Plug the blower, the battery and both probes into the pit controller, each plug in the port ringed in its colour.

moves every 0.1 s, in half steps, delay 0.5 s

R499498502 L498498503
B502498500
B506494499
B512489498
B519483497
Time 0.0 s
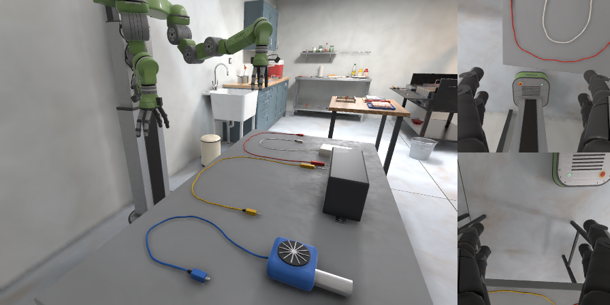C522 R423568487500600500533500594126t518426647i518574647m482574647r482426647e394532553 L541531549500600500467500406126t518574647i518426647m482426647r482574647e483484598

B525477496
B530471495
B535467495
B540463494
R497500501 B543459493
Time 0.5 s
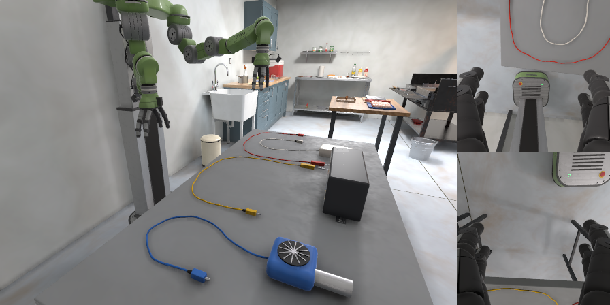C522 R425568484500600500533500594126t518426647i518574647m482574647r482426647e396532550 L542530545500600500467500406126t518574647i518426647m482426647r482574647e484484594

B546456492
B549454493
B551452492
B552450492
B552450492
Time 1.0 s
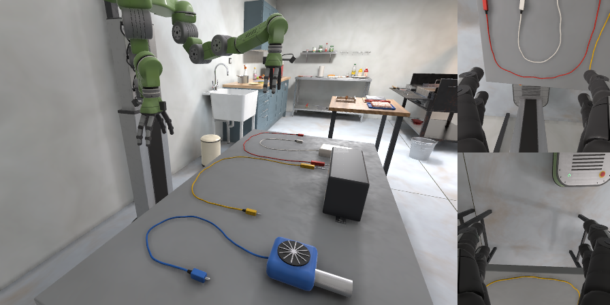C522 R434568460500600500535500594126t518426647i518574647m482574647r482426647e405532529 L553531519500600500465500406126t518574647i518426647m482426647r482574647e495484573

B552451492
B551452492
B549454492
B546456493
B543460493
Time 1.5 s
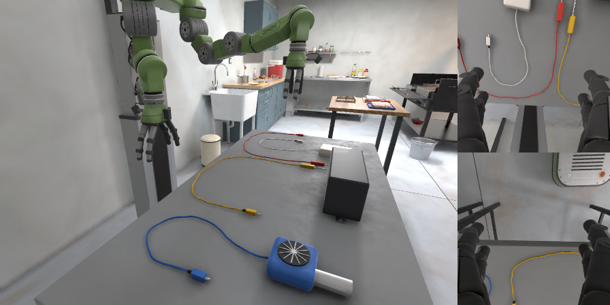C522 R447568426500600500538500593126t518426647i518574647m482574647r482426647e419532497 L567531482500600500462500407126t518574647i518426647m482426647r482574647e510484537

B540463494
B535467494
B529472495
B524478496
B518483497
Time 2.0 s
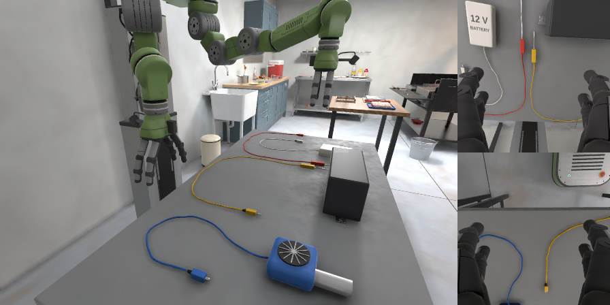C522 R458568392500600501540500592126t518426647i518574647m482574647r482426647e433532464 L580531444500600500460500408126t518574647i518426647m482426647r482574647e525484502

B512488498
B505494500
hold
hold
hold
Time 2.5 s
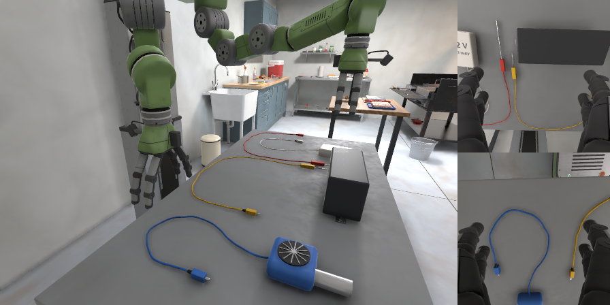C522 R465569371500600501542499591126t518426647i518574647m482574647r482426647e441532442 L587531421500600501458500409126t518574647i518426647m482426647r482574647e534484478

hold
hold
hold
hold
hold
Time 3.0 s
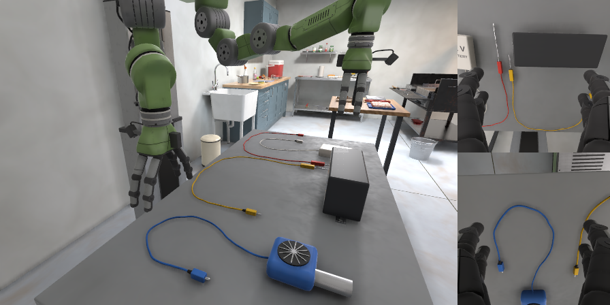C522 R465568369500600500542500591126t518426647i518574647m482574647r482426647e443532438 L588530419500600500458500409126t518574647i518426647m482426647r482574647e535484473

hold
L497504520500468500500t500496500i500504500m500504500r500496500
L498512534500438500500t500490500i500510500m500510500r500490500
L497522555500424500500t500488500i500512500m500512500r500488500
L497528573500424500500t500490500i500511500m500511500r500489500
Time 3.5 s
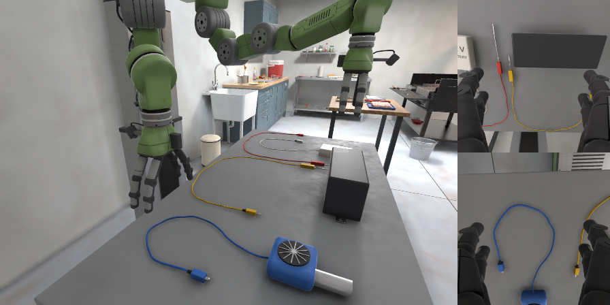C522 R465568368500600501542500591126t518426647i518574647m482574647r482426647e443532437 L588531418500600500458500409126t518574647i518426647m482426647r482574647e535484473

L496536591500424500500t500493500i500511500m500511500r500489500
Re501502498 L494540602500424500500t500495500i500511500m500511500r500489500e476546565
L493544606502424501500t500495500i500511500m500511500r500489500e472540568
Re501502498 L495544607502424501500t500494500i500511500m500511500r500489500e472536565
L496546606502424501500t500493500i500511500m500511500r500489500e473542563
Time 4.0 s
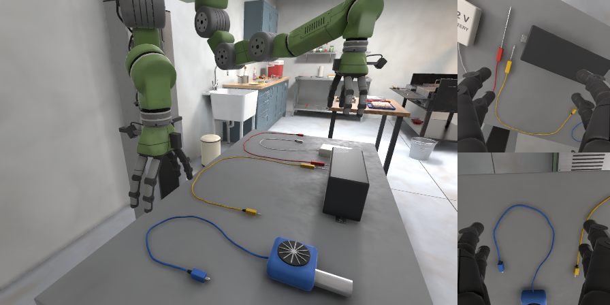C522 R465568369500600500542500591126t518426647i518574647m482574647r482426647e443532437 L588534426500600500500500400109t518563647i518438647m482438647r482562647e534490477

L496544606502424501500t500492500i500511500m500511500r500489500e473544559
L495546603502424501500t500491500i500512500m500512500r500488500e471540555
L494546605502424501500t500491500i500512500m500512500r500488500e472538553
L494546605502424501500t500491500i500512500m500512500r500488500e471540550
L494548605502424501500t500490500i500513500m500513500r500487500
